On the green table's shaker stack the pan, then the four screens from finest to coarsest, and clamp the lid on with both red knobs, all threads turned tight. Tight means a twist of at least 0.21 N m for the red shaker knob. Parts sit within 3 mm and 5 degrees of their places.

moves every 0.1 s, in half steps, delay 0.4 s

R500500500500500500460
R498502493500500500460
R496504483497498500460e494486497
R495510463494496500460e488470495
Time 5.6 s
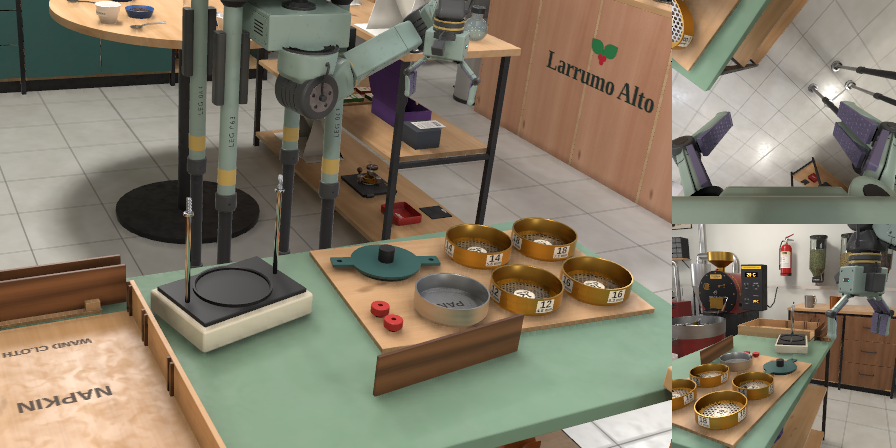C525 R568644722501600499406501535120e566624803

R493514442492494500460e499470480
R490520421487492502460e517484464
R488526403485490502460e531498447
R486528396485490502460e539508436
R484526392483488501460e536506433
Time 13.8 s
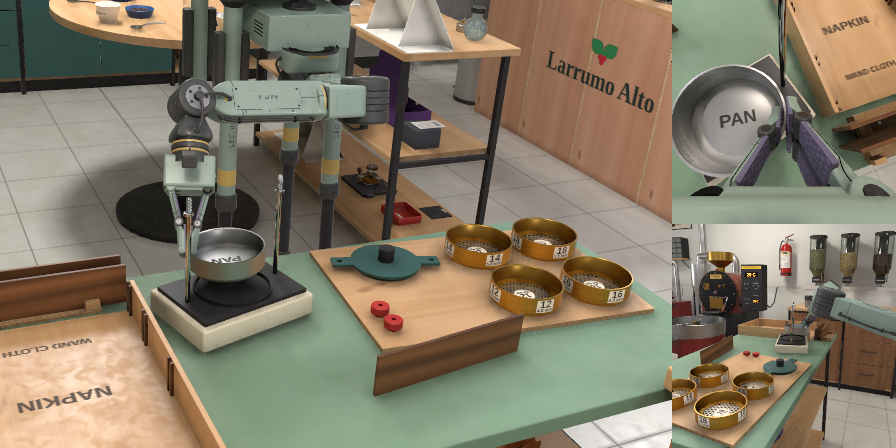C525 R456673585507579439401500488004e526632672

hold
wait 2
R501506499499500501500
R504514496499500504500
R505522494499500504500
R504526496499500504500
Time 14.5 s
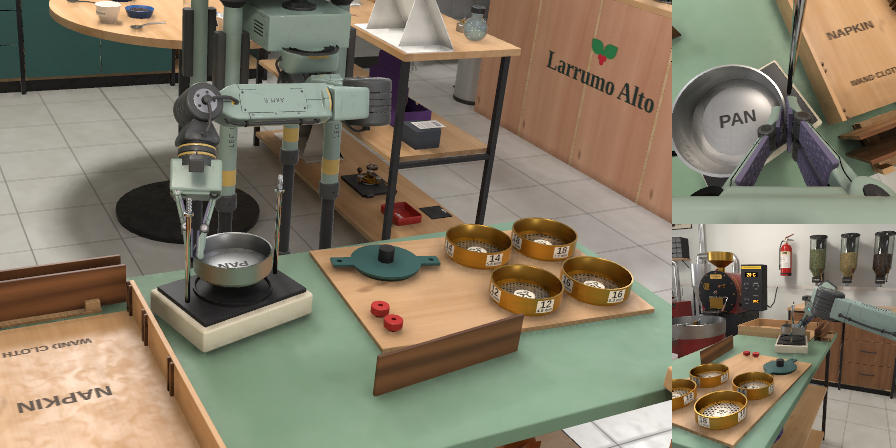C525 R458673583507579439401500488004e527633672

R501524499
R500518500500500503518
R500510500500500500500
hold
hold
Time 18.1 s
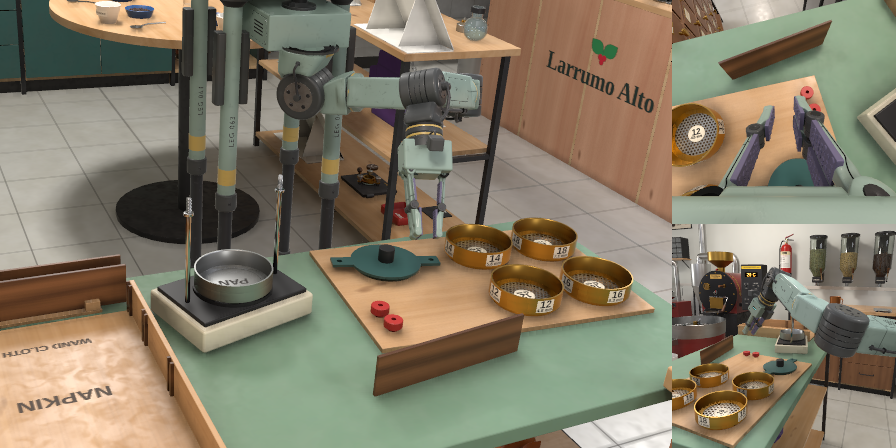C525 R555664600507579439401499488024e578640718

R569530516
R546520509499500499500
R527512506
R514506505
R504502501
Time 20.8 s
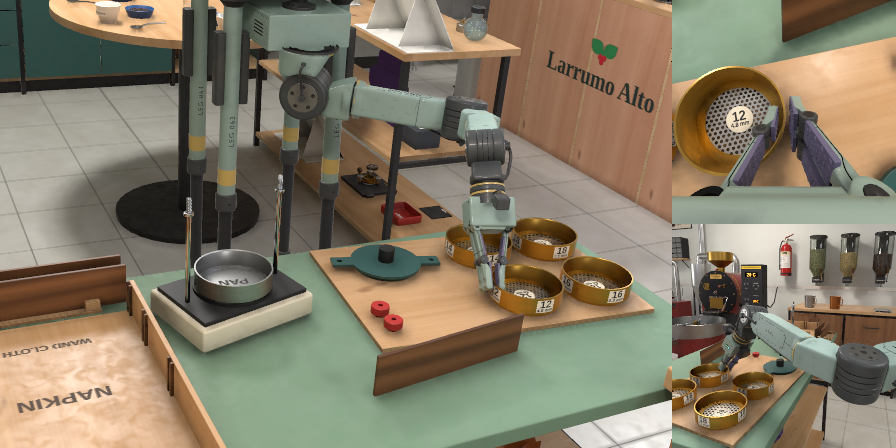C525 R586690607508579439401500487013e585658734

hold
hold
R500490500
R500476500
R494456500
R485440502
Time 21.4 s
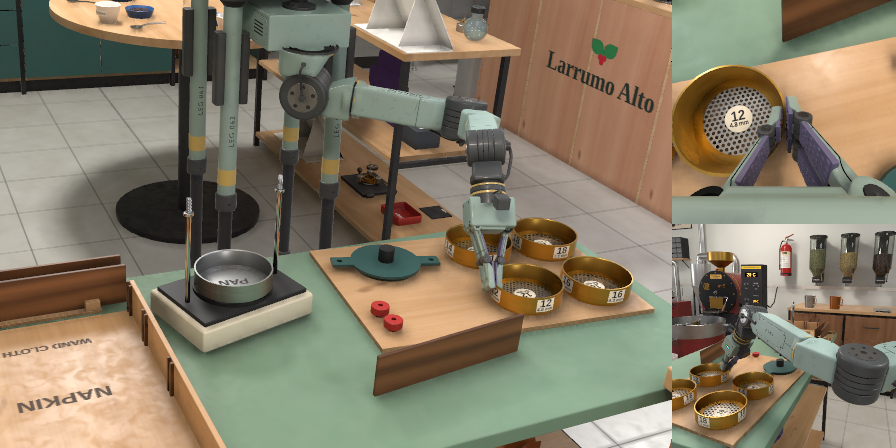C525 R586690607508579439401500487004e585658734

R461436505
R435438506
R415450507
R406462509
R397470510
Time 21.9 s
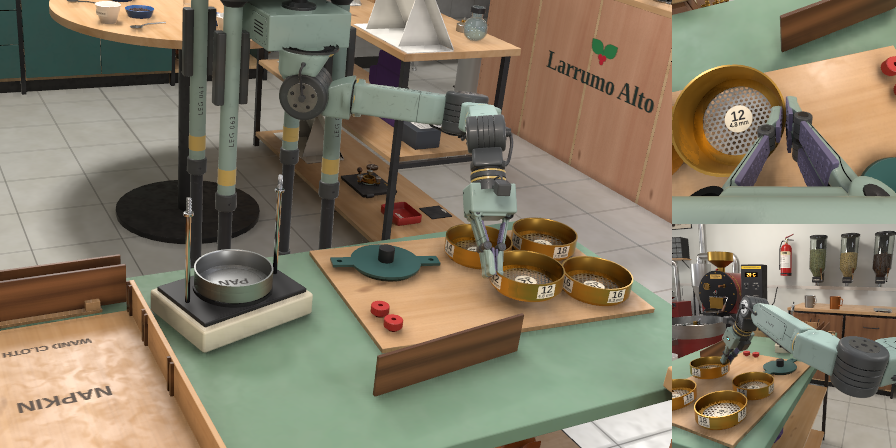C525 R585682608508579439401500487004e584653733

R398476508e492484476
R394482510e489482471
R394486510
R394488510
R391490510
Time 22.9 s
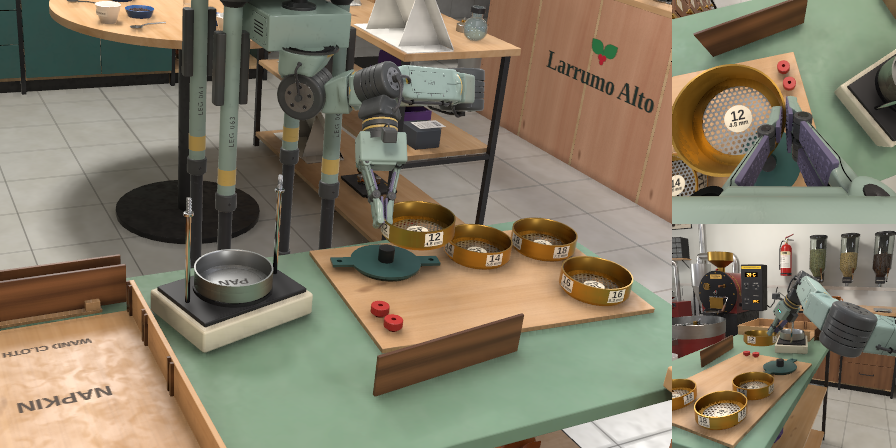C525 R532665613509579439401500486004e579637721

R394496510
R393496508
R393496506
R395498500
R396500493500502500500
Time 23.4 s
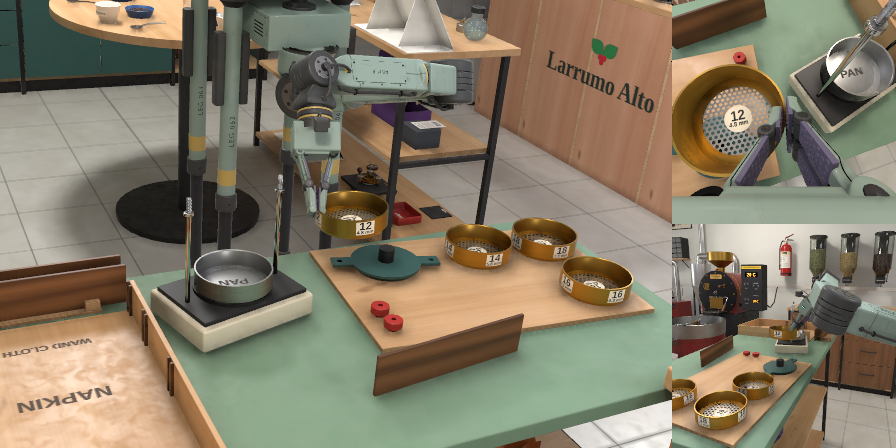C525 R503664616509579439401500486004e569630707

R398502476
R406502458
R419504438
R439502421
R468502410
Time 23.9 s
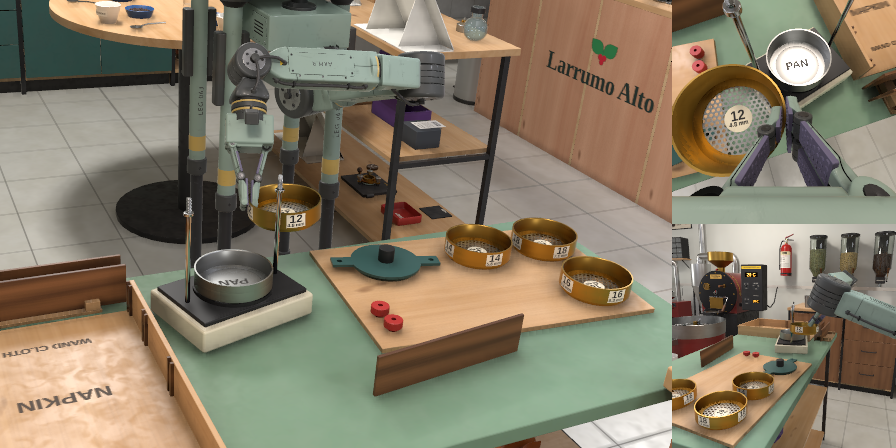C525 R473664617508579439401500487004e551623690

R492502404
R511504413
R522502428
R523500451
R517500469
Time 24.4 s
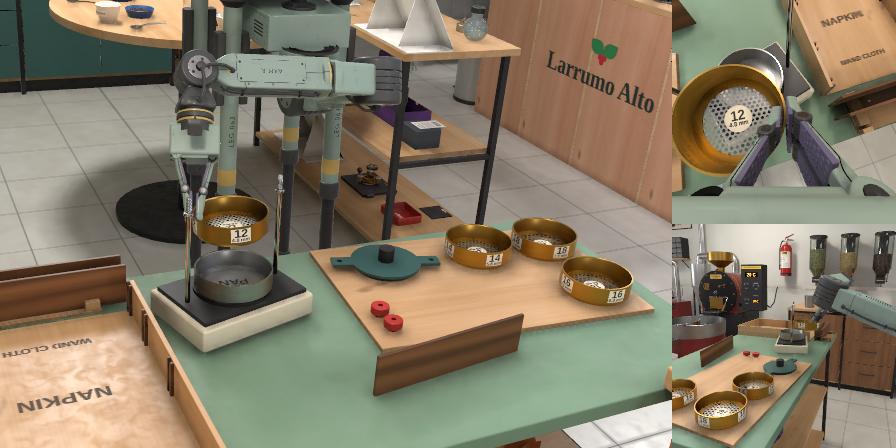C525 R454665599508580440401501487004e529624676

R509500487
R506498497
R503498500
hold
hold
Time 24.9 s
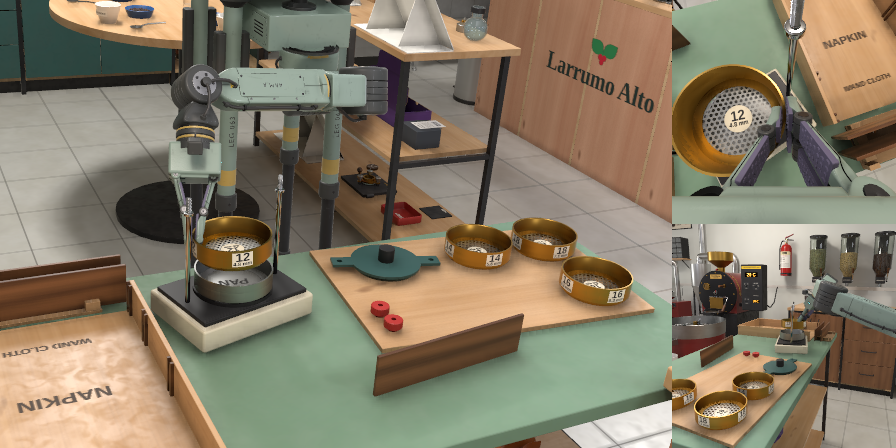C525 R458665582508579440401500487004e524628673

R500506500500500500500
R501514501499500501500
R501522501499500504500
R501524501499500504500
R501524501
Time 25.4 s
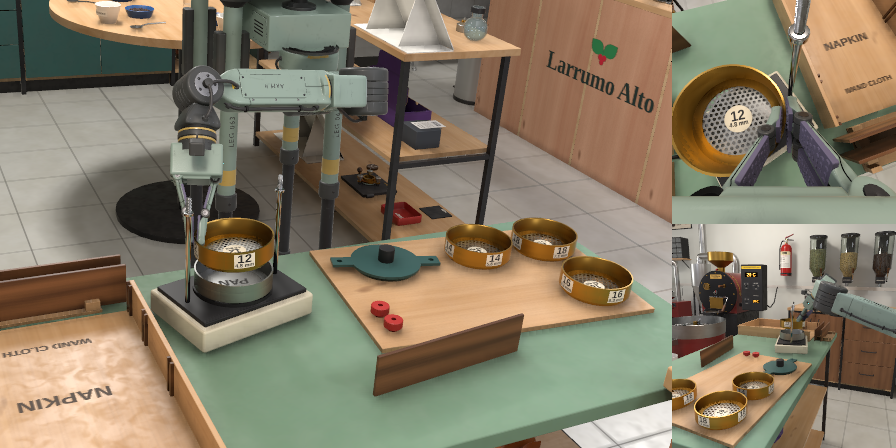C525 R458666581508579439401500487004e525628673

R503518500500500503518
R503510500
hold
hold
hold
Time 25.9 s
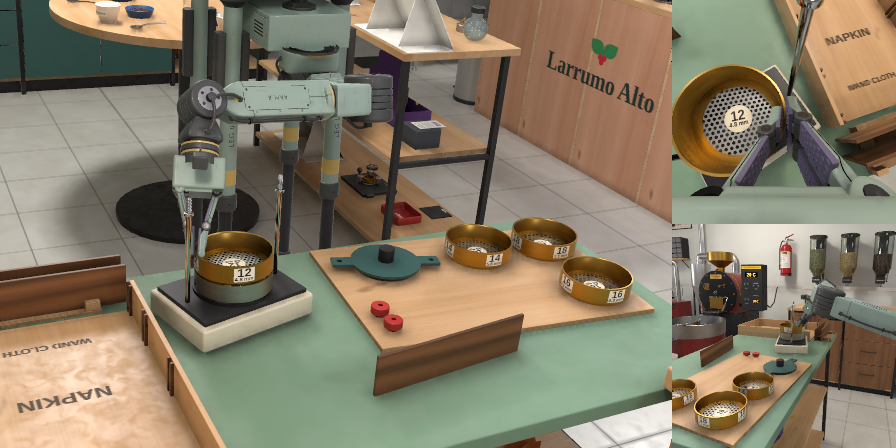C525 R458672582505579439401497487004e527631673

hold
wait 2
R500488500
R500476500
R499458501
R502446504
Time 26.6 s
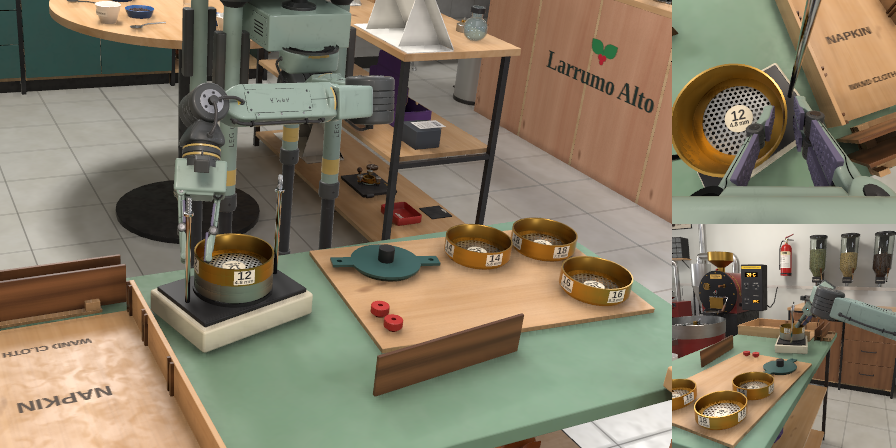C525 R459672582505579439401496487024e528632673

R514442518
R530448532
R548458551
R563472568
R575482575501498499500e582490552
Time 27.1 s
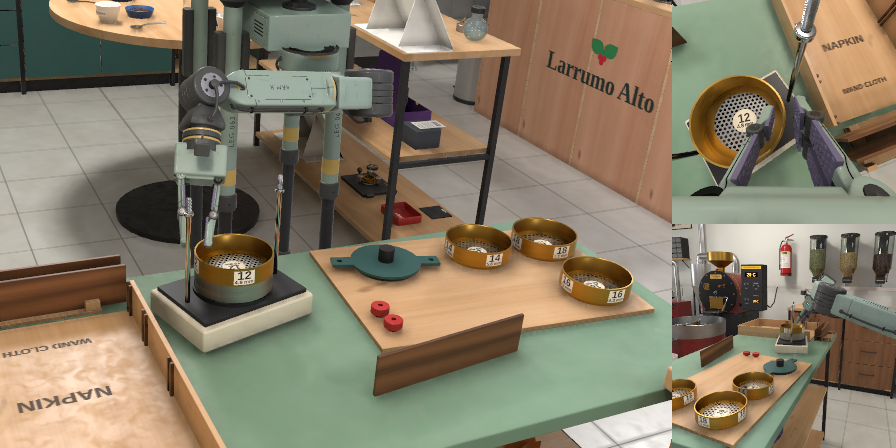C525 R459664582505579439401496487024e527628674

R575494575e581502554
R577502572504500498500
R582508571
R586512569
R587516565503500500500
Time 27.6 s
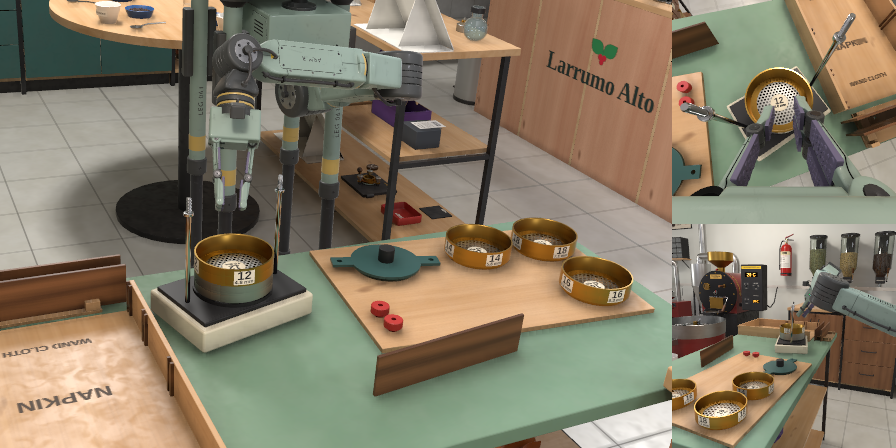C525 R473654597505578438401496487024e543622685

R589520559504500498500
R592524553
R595526547
R594528542503498500500
R598530537
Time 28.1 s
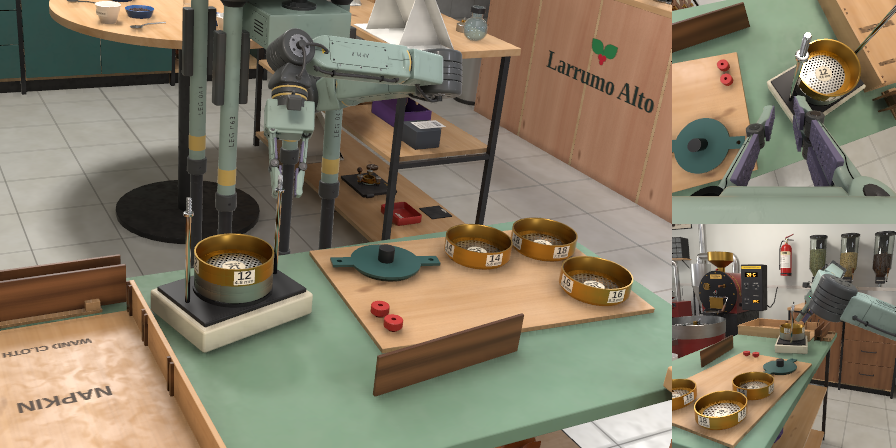C525 R495655616505579439401497487024e565625704

R600532536503500500500
R598532535
R597530533501500499500
R597530536503500497500e517544577
R598528540
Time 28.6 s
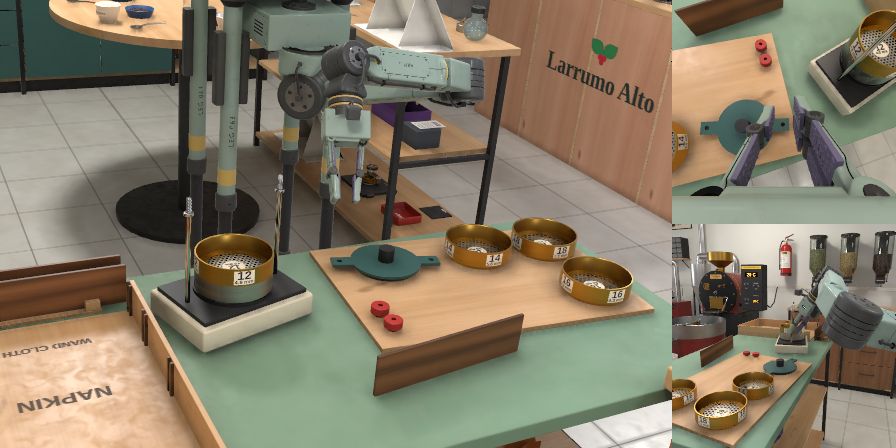C525 R521662629506580440401498487024e580635727

R594526542
R590524543501498499500
R581522538
R564518531503500500500
R544514520
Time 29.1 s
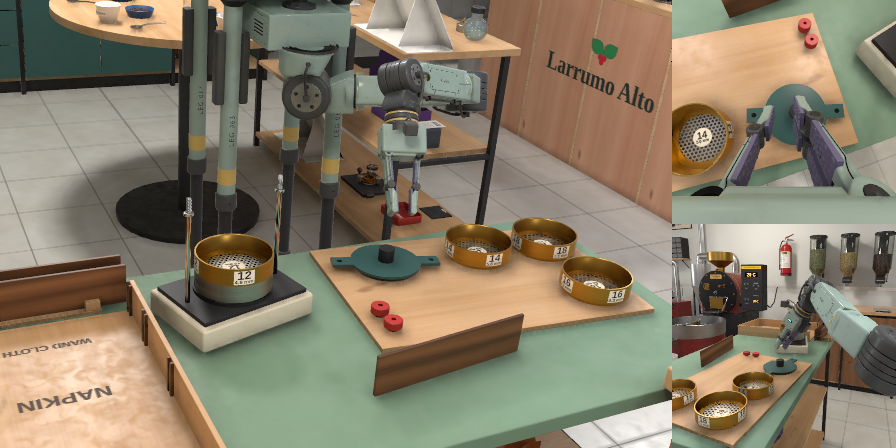C525 R549671639507581442401499487024e587648750

R527508511
R514504505
hold
hold
hold
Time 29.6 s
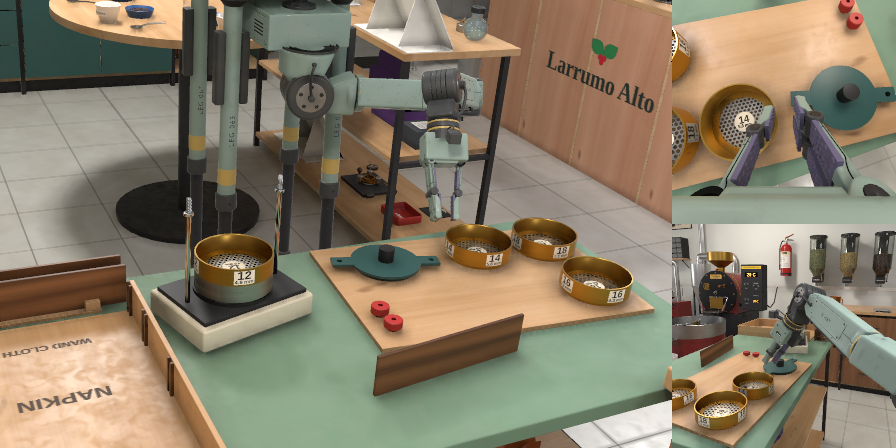C525 R568676648507582443401499487024e586655766

hold
R500506500
R500516500
R501530499501500499500
R501540499
R501542499
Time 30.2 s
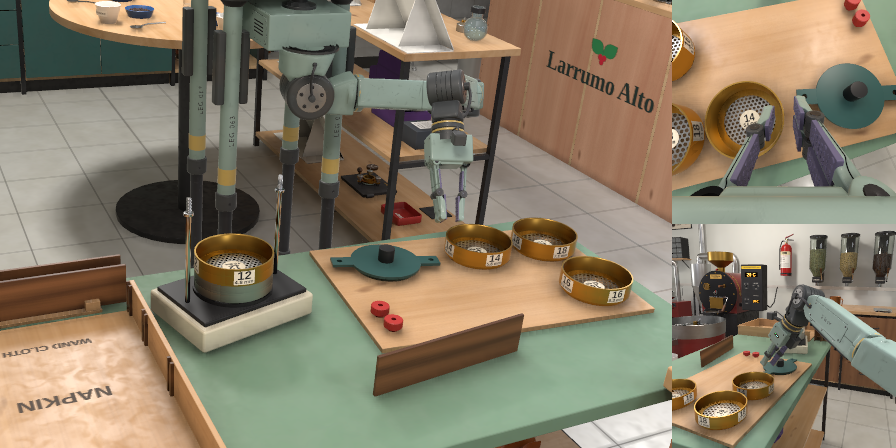C525 R570677649507582443401500487024e586656767

R500544500
R500532500
R500520500
hold
R500504500
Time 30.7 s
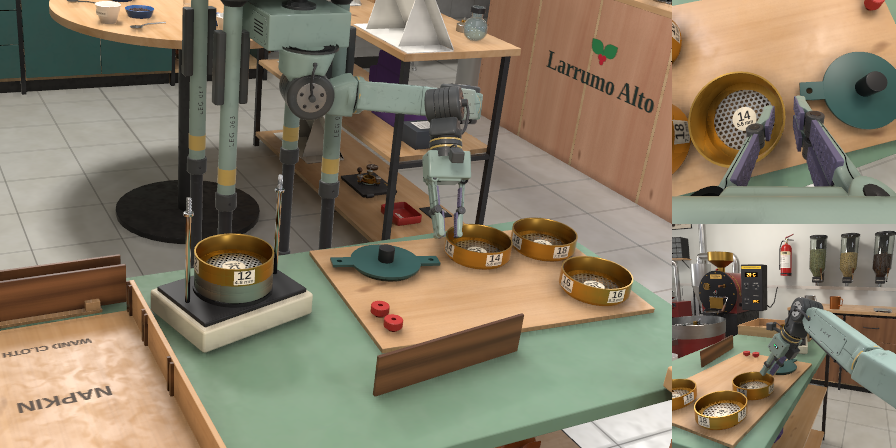C525 R570686648508582443401500487024e586660768

R500500500500500500476
hold
hold
hold
hold
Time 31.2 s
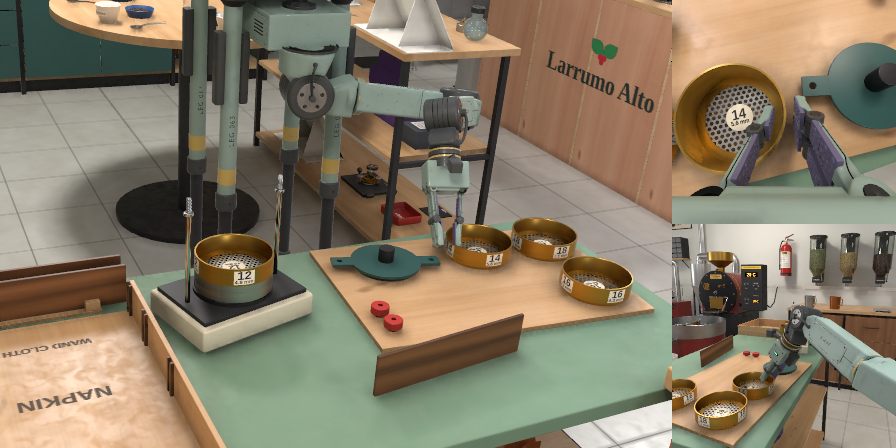C525 R570690648508582443401500487024e586663768

hold
hold
hold
hold
hold
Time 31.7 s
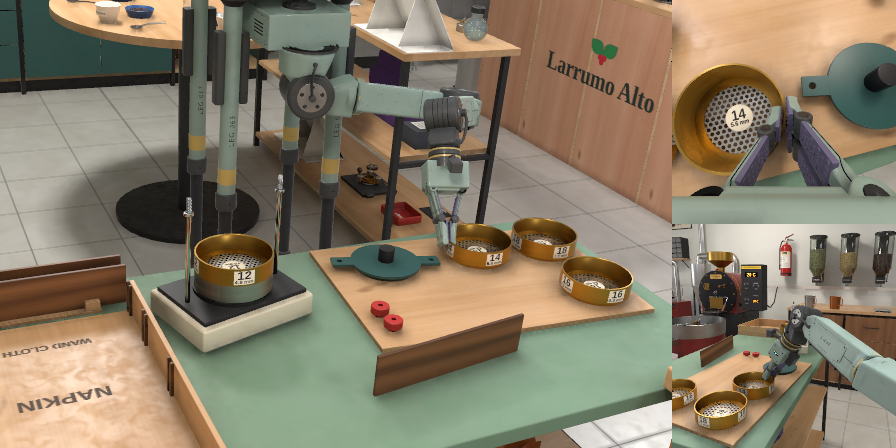C525 R570690648508582443401500487004e586663768

R501490499
R500476500
R494456500
R486440498
R463432491
R437436483
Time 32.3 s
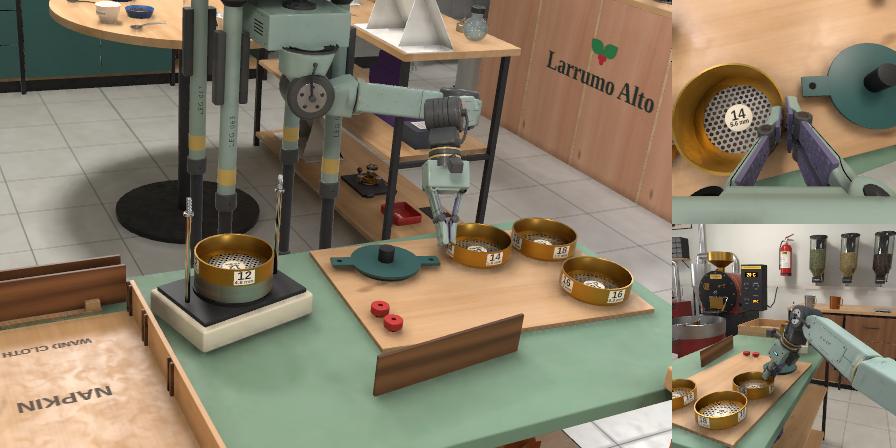C525 R570690648507582443401500487004e586662768

R417448479
R407458478
R401466475
R400472474
R398478476e487462421
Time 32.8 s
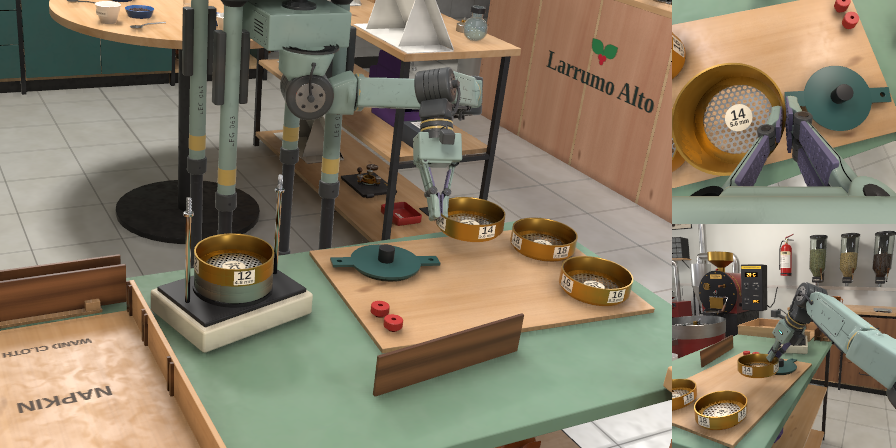C525 R562674646508582443401500487004e587652762

R397482474
R397484471
R398484470
R401486470
R399488468
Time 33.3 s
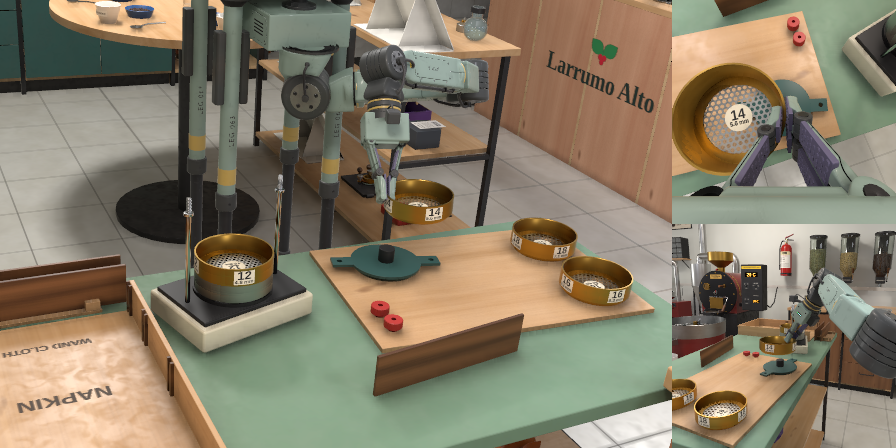C525 R535665640508582443401500487004e585639742

R399490466
R397490461
R399492460e432478412
R402492460e430510405
R400494458e424516408
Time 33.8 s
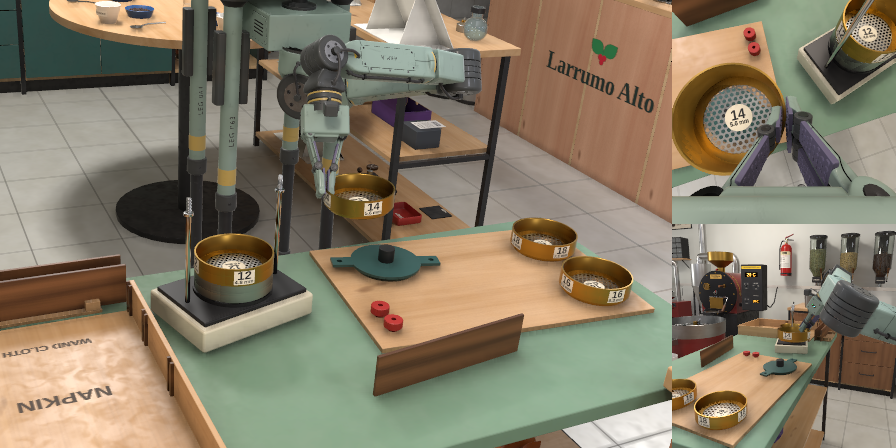C525 R507662632508582444401500487004e574627718

R399498457
R404498454
R412496448
R424496435
R441496422
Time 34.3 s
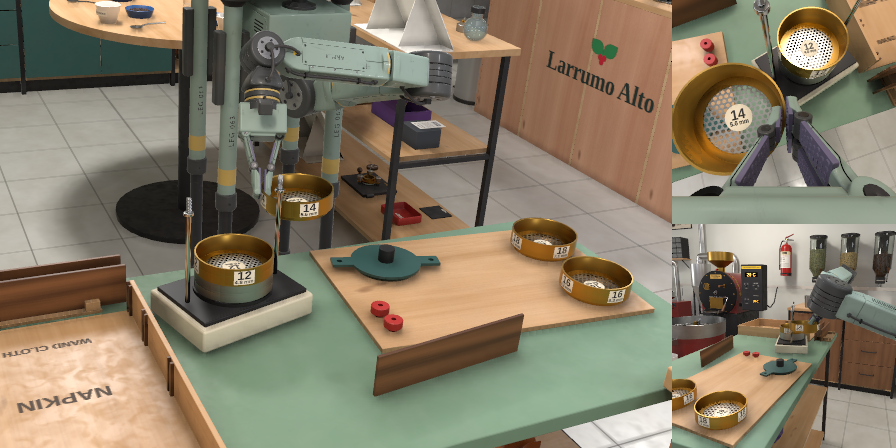C525 R479660621508582444401500487004e555624692

R468496410
R494494403
R512496409
R522496428
R522496452
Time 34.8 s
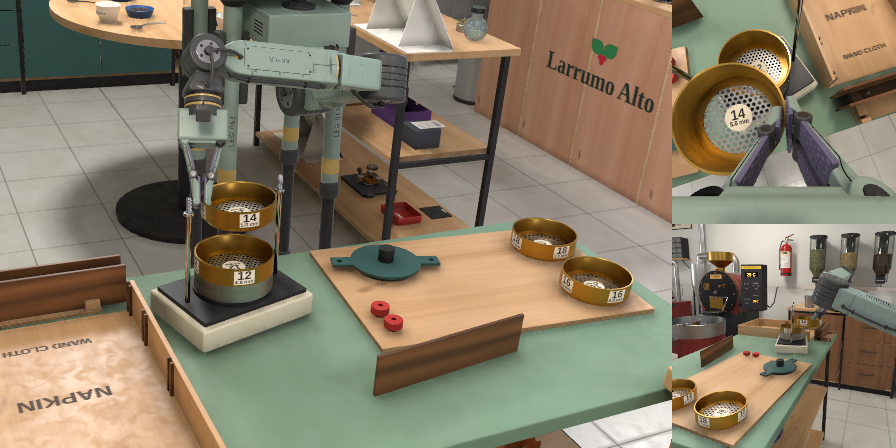C525 R456659604508583444401501487004e531623678

R517496469
R511498485
hold
hold
hold
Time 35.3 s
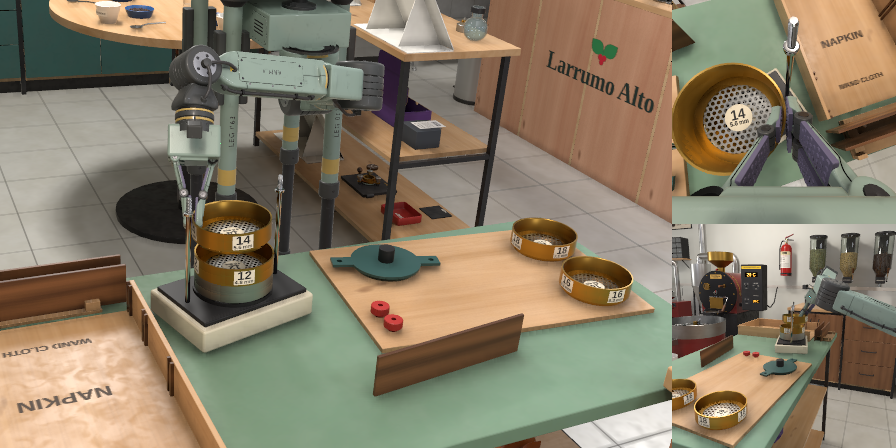C525 R457659583507582444401500487004e522626673

hold
R500506500
R500512500
R500520500499500501500
R501522501499500504500
R501520501
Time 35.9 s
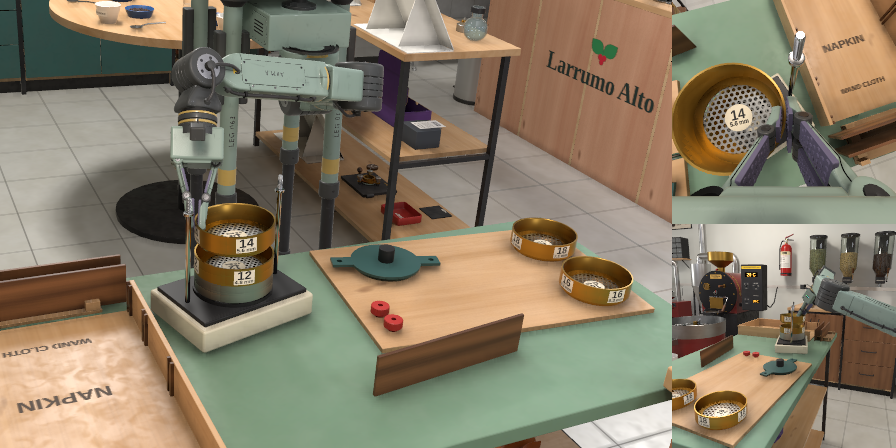C525 R458659581508582443401500487004e522626673

R501514501499500501518
R501510501
hold
hold
hold
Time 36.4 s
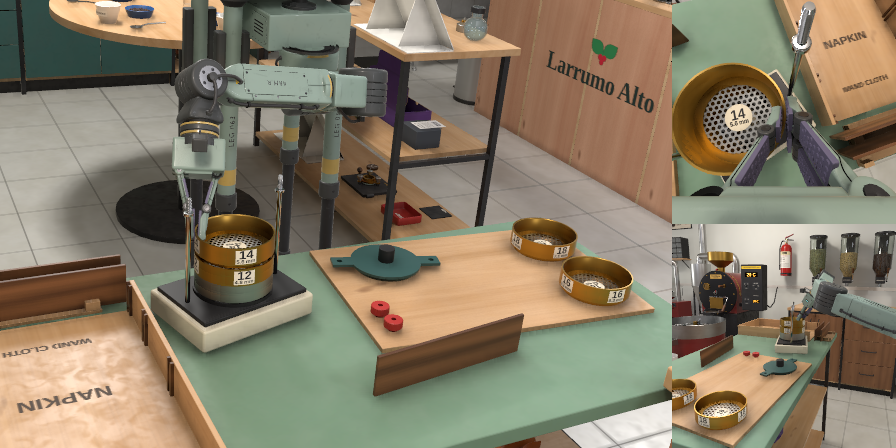C525 R458664581506582443401498487004e524629673

hold
hold
hold
R500488500
R500476500
R500458500
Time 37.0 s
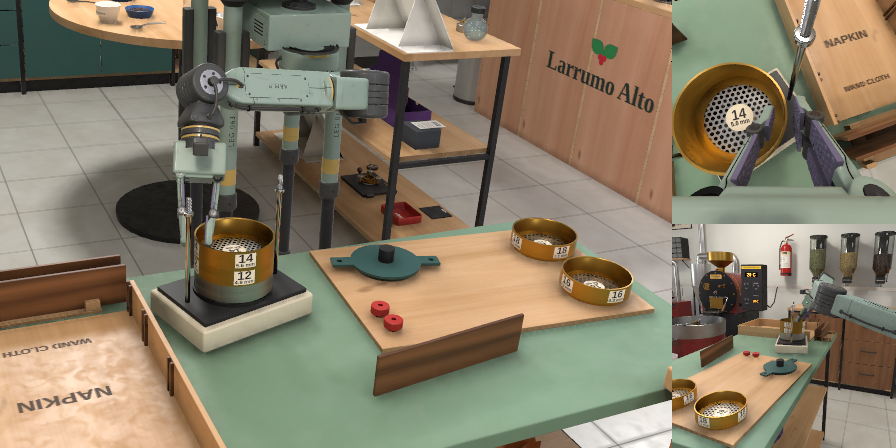C525 R459665582506581442401498487024e525629673

R504444501
R523438502
R548444503
R575454503
R594464506
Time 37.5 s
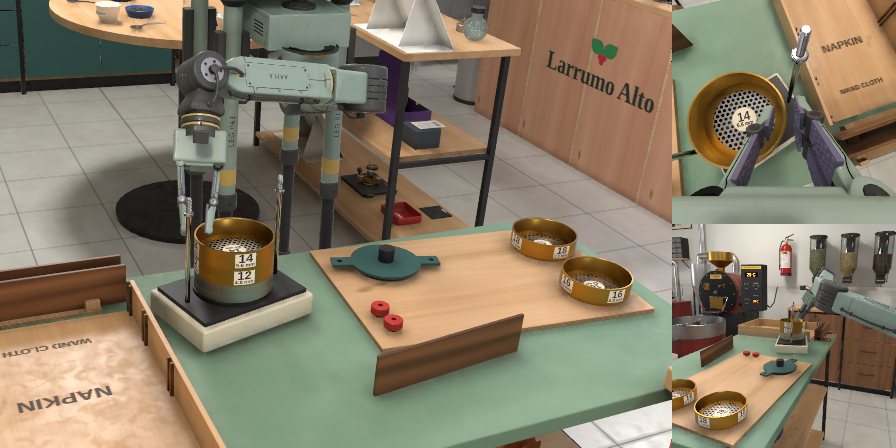C525 R459658582505581442401497487024e524627673

R602476509499500499500
R605486512e571508537
R610494513
R608500514
R606506517
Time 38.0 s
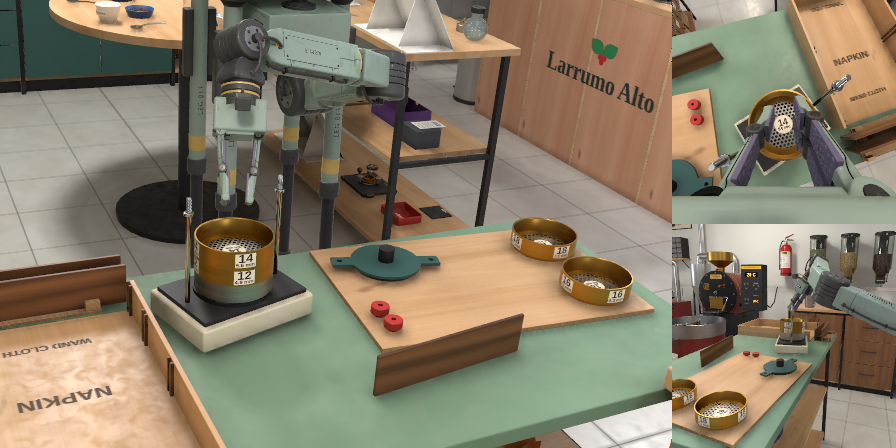C525 R477645583506581442401498487024e533621679

R606512520499500499500
R606516523
R606520526
R600522526
R602526527
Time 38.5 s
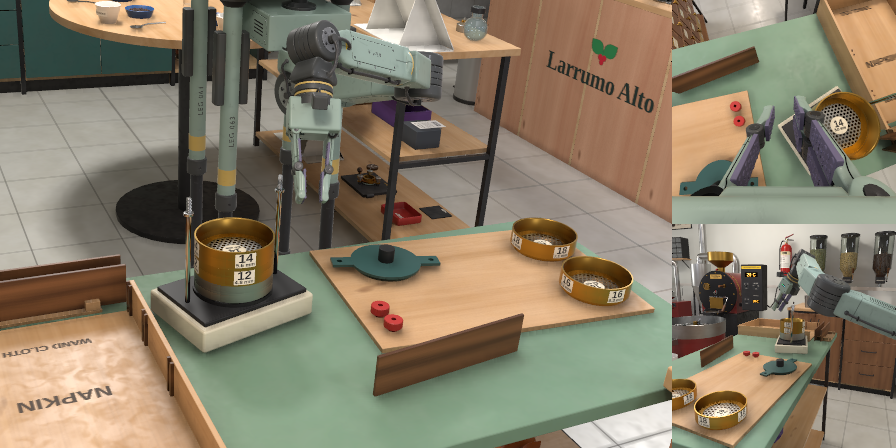C525 R506645587506581441401498487024e552624690

R599528530
R601530532499500499500
R601530532e541538556
R598532532e534536549
R595534532e530534551
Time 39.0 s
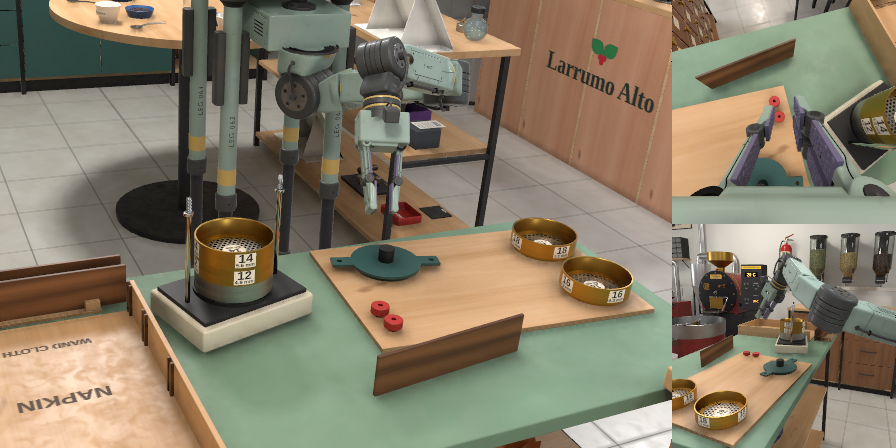C525 R535651594506580441401498487024e568630705

R599534533
R597530533
R601532534500500497500
R598530532
R599530530
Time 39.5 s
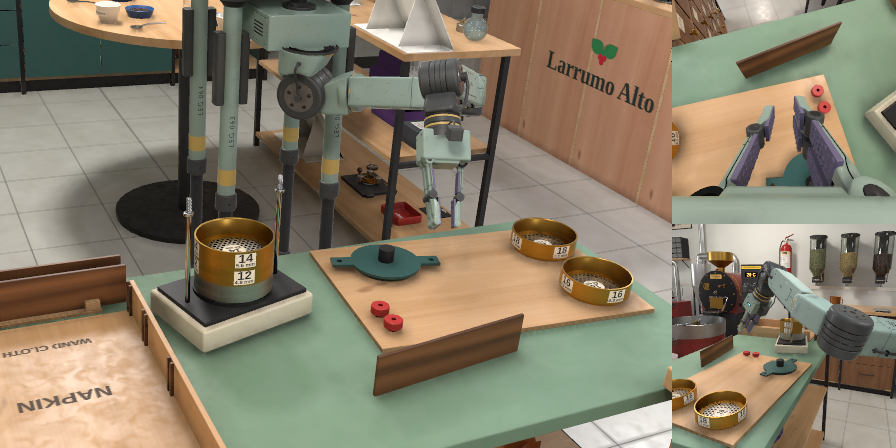C525 R563659603506580440401499488024e579640721

R599528530
R602528530
R599526530
R596526530499498499500
R585524525
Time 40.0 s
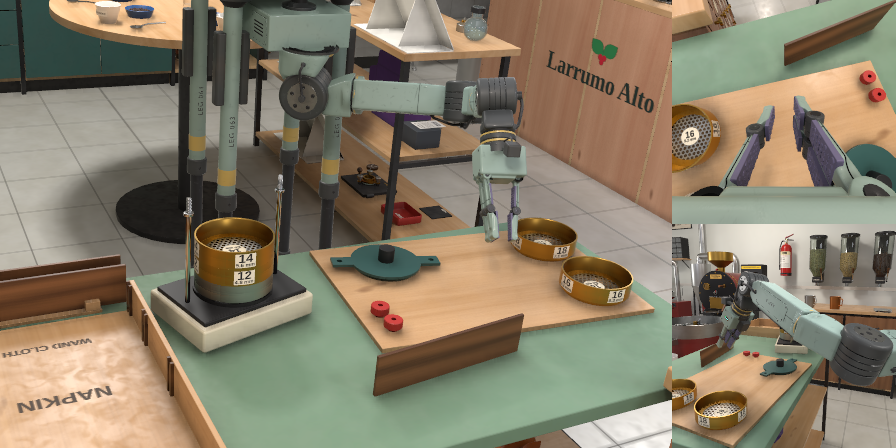C525 R590668612507580440401500488024e584648733

R570520520
R549514514
R529508510
R513504504
hold
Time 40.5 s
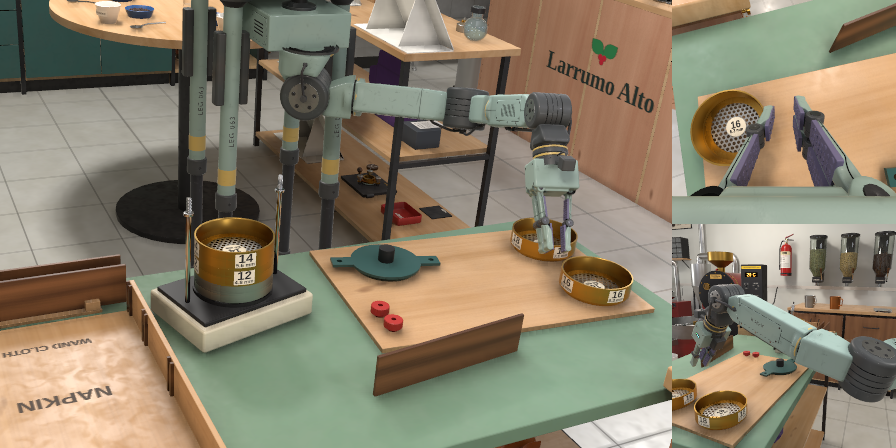C525 R616675619507579439401499488024e586653739

R500500500
hold
hold
R500506500
R500516500
R500530500
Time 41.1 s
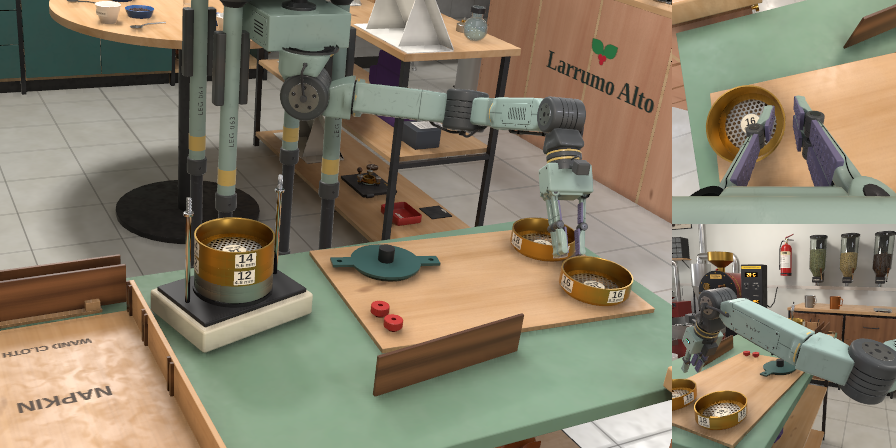C525 R621677621508579439401500487024e586655739

R500542500
R500546500
R499542501
R499532501
R500520500
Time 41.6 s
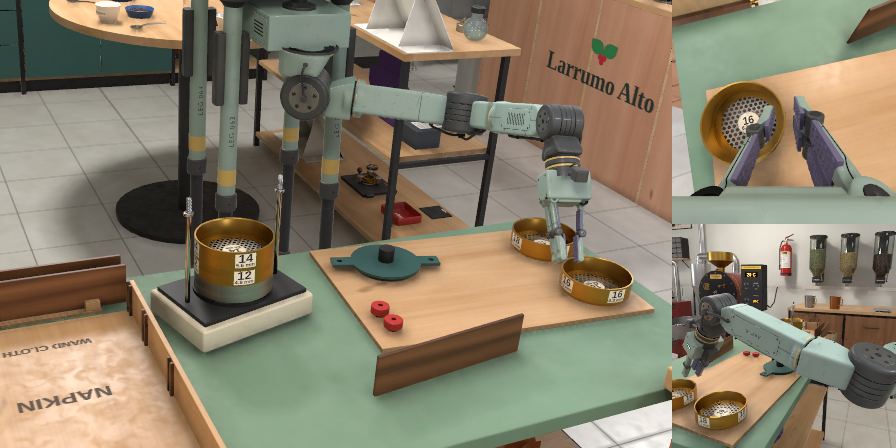C525 R621681621508579439401500487024e586656739

R500510500
hold
hold
R500500500499500499476
hold
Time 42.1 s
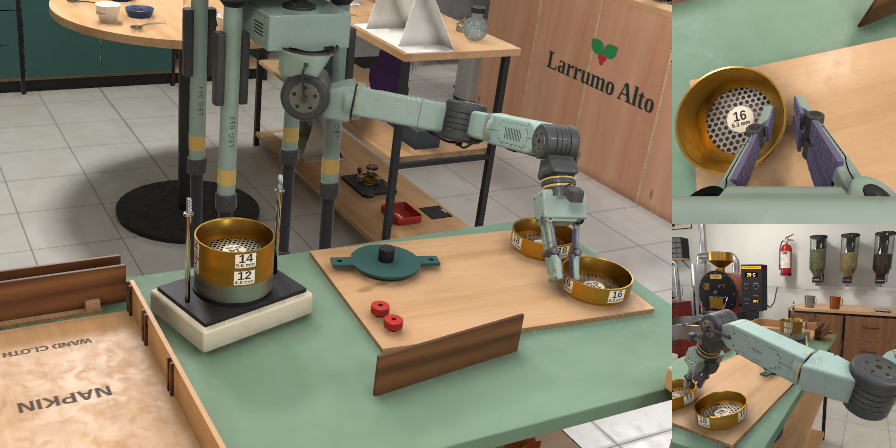C525 R621690621508579439401500487024e586662741

hold
hold
hold
hold
hold
hold
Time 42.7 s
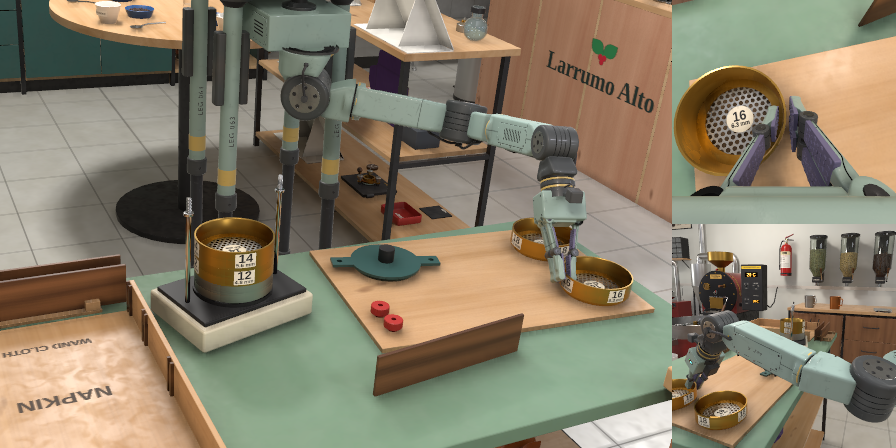C525 R621690621508579439401500487009e586662741

hold
hold
R500488500
R499474499
R491454498
R483440495
